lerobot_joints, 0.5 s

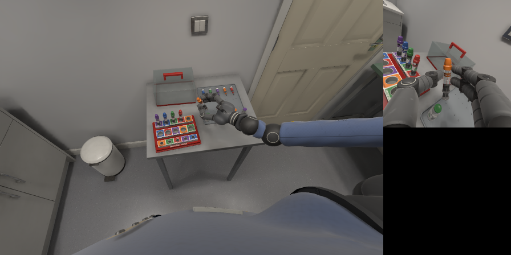R joints 45 63 -95 123 27 -19 119, 685 -152 993, 77 58 -27, 64 -67 38, 16, tips 0 -19 177, 15 19 178, -15 19 179. Torso joints 871. Base. Head -8 57. Camera 124 -18 1672, 53 -7 -84, -14 -99 0
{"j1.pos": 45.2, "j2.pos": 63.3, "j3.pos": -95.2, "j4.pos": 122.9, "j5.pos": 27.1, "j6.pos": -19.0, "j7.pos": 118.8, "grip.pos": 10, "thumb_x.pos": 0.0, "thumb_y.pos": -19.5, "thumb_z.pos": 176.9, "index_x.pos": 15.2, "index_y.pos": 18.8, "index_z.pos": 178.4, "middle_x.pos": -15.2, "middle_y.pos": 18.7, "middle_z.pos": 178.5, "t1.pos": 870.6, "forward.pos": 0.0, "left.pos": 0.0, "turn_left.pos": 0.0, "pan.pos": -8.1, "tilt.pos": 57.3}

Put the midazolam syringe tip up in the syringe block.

{"j1.pos": 35.1, "j2.pos": 53.6, "j3.pos": -94.6, "j4.pos": 116.2, "j5.pos": 46.0, "j6.pos": -6.5, "j7.pos": 130.7, "grip.pos": 0, "thumb_x.pos": 0.0, "thumb_y.pos": -14.1, "thumb_z.pos": 175.1, "index_x.pos": 15.2, "index_y.pos": 15.4, "index_z.pos": 177.3, "middle_x.pos": -15.2, "middle_y.pos": 15.1, "middle_z.pos": 177.1, "t1.pos": 870.2, "forward.pos": 0.0, "left.pos": 0.0, "turn_left.pos": 0.0, "pan.pos": -8.1, "tilt.pos": 57.1}
